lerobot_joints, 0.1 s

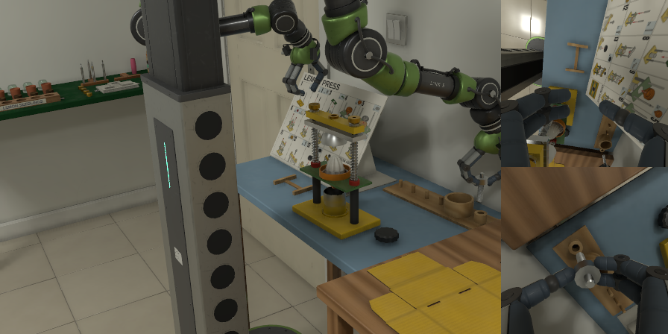R joints 9 9 64 -10 -46 -159, 513 -294 106, -18 8 -98, -89 41 20, 22, tips 0 -19 128, 12 20 130, -12 19 130. L joints -27 -34 130 -24 -64 -141, 303 154 283, 0 0 -100, 99 13 0, 34, tips 0 27 130, 12 -25 131, -12 -25 131. Torso joints 837. Base. Camera -591 -1260 732, 41 83 -37, 88 -47 -7
{"right_j1.pos": 8.7, "right_j2.pos": 9.3, "right_j3.pos": 63.8, "right_j4.pos": -10.5, "right_j5.pos": -45.9, "right_j6.pos": -158.6, "right_grip.pos": 17, "right_thumb_x.pos": 0.0, "right_thumb_y.pos": -19.4, "right_thumb_z.pos": 128.3, "right_index_x.pos": 11.5, "right_index_y.pos": 19.8, "right_index_z.pos": 129.8, "right_middle_x.pos": -11.5, "right_middle_y.pos": 19.2, "right_middle_z.pos": 130.2, "left_j1.pos": -26.8, "left_j2.pos": -33.6, "left_j3.pos": 129.9, "left_j4.pos": -24.1, "left_j5.pos": -63.6, "left_j6.pos": -141.4, "left_grip.pos": 27, "left_thumb_x.pos": 0.0, "left_thumb_y.pos": 26.5, "left_thumb_z.pos": 129.6, "left_index_x.pos": 11.5, "left_index_y.pos": -24.7, "left_index_z.pos": 130.7, "left_middle_x.pos": -11.5, "left_middle_y.pos": -25.0, "left_middle_z.pos": 130.5, "t1.pos": 837.3, "forward.pos": 0.0, "left.pos": 0.0, "turn_left.pos": 0.0}

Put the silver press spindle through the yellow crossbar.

{"right_j1.pos": 5.4, "right_j2.pos": 6.0, "right_j3.pos": 72.3, "right_j4.pos": -9.3, "right_j5.pos": -51.0, "right_j6.pos": -160.8, "right_grip.pos": 6, "right_thumb_x.pos": 0.0, "right_thumb_y.pos": -12.0, "right_thumb_z.pos": 124.8, "right_index_x.pos": 11.5, "right_index_y.pos": 14.5, "right_index_z.pos": 127.6, "right_middle_x.pos": -11.5, "right_middle_y.pos": 12.8, "right_middle_z.pos": 127.6, "left_j1.pos": -26.8, "left_j2.pos": -33.6, "left_j3.pos": 129.9, "left_j4.pos": -24.1, "left_j5.pos": -63.5, "left_j6.pos": -141.4, "left_grip.pos": 27, "left_thumb_x.pos": 0.0, "left_thumb_y.pos": 26.5, "left_thumb_z.pos": 129.7, "left_index_x.pos": 11.5, "left_index_y.pos": -24.6, "left_index_z.pos": 130.1, "left_middle_x.pos": -11.5, "left_middle_y.pos": -24.8, "left_middle_z.pos": 130.5, "t1.pos": 837.4, "forward.pos": -0.1, "left.pos": 0.0, "turn_left.pos": 0.0}
